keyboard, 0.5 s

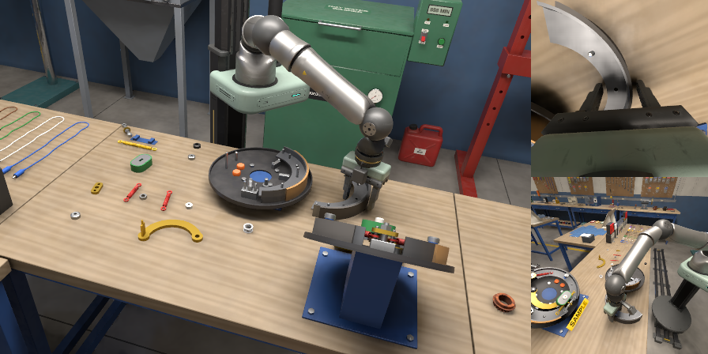R 293 685 931, 1 100 0, 81 0 -59, 61. Base. Camera 1507, 4 56 83, 100 -7 0

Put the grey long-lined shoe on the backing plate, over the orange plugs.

> r5 x28
